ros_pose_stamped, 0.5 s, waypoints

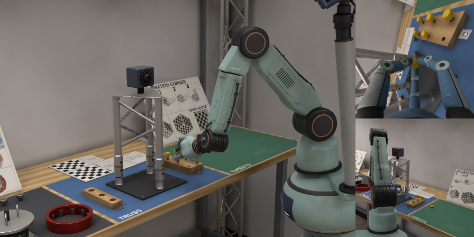R 448 -118 107, 46 -78 -43, -14 42 -90, 12, tips 0 -13 146, 13 7 146, -11 7 146. Base. Camera 487 1641 698, -2 -97 -25, -100 2 -1
pose: {position: {x: 0.4481, y: -0.1180, z: 0.1067}, orientation: {x: -0.185, y: 0.825, z: -0.507, w: 0.167}}
gripper: {position: 0.0117}
thumb: {thumb_x: 0.0000, thumb_y: -0.0133, thumb_z: 0.1456}
index: {index_x: 0.0131, index_y: 0.0073, index_z: 0.1456}
middle: {middle_x: -0.0113, middle_y: 0.0067, middle_z: 0.1457}
base: {forward: 0.0000, left: 0.0000, turn_left: 0.000}

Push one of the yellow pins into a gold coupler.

pose: {position: {x: 0.4762, y: -0.0961, z: 0.0639}, orientation: {x: -0.325, y: 0.626, z: -0.676, w: 0.211}}
gripper: {position: 0.0000}
thumb: {thumb_x: 0.0000, thumb_y: -0.0013, thumb_z: 0.1395}
index: {index_x: -0.0039, index_y: -0.0018, index_z: 0.1355}
middle: {middle_x: 0.0052, middle_y: -0.0023, middle_z: 0.1357}
